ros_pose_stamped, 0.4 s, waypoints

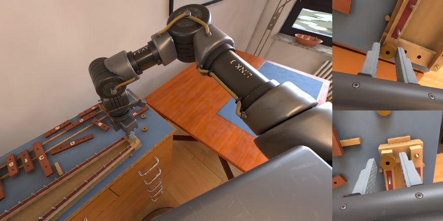R 475 -7 1008, 1 0 -100, -91 -42 -1, 38. L 329 451 1007, 1 0 -100, -87 -49 0, 26. Base. Camera 122 -30 1522, 60 -25 -76, -39 -92 0
right_pose: {position: {x: 0.4746, y: -0.0073, z: 1.0076}, orientation: {x: -0.844, y: 0.537, z: -0.003, w: 0.002}}
right_gripper: {position: 0.0382}
left_pose: {position: {x: 0.3289, y: 0.4510, z: 1.0073}, orientation: {x: -0.862, y: 0.507, z: -0.003, w: 0.001}}
left_gripper: {position: 0.0263}
base: {forward: 0.0000, left: 0.0000, turn_left: 0.000}

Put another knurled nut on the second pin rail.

right_pose: {position: {x: 0.4745, y: -0.0078, z: 1.0113}, orientation: {x: -0.844, y: 0.536, z: -0.002, w: 0.000}}
right_gripper: {position: 0.0332}
left_pose: {position: {x: 0.3288, y: 0.4506, z: 1.0108}, orientation: {x: -0.863, y: 0.505, z: -0.003, w: 0.001}}
left_gripper: {position: 0.0331}
